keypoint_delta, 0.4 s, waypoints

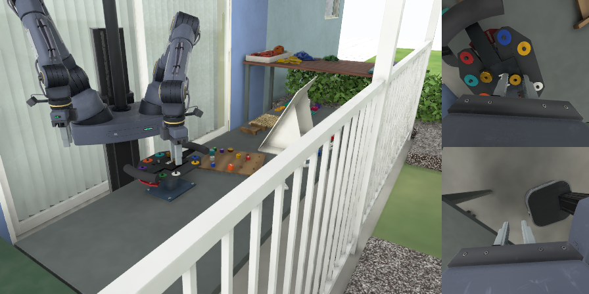R -524 438 1083, 0 100 0, -20 0 98, 27. L -146 474 1020, 0 100 0, 47 0 -88, 31. Base. Camera 597, 0 39 92, 100 0 0

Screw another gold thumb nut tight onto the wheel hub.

R500500500500500500500500500 L499500500496499536508500464 B500500500
